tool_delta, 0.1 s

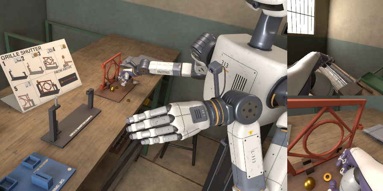R -46 765 1408, -47 87 -16, -33 0 94, 22, tips 16 21 107, 17 73 108, 6 44 74, -10 40 66, -22 39 60. L 52 341 458, -78 58 23, 54 42 73, 96, tips 15 12 123, 21 -106 124, 4 -106 125, -13 -107 122, -28 -104 102. Camera 811, 7 51 86, 99 -14 0

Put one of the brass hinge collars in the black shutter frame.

R499499518500500500501t500500499i500500500m500500499r500500499l500500500 L500500500
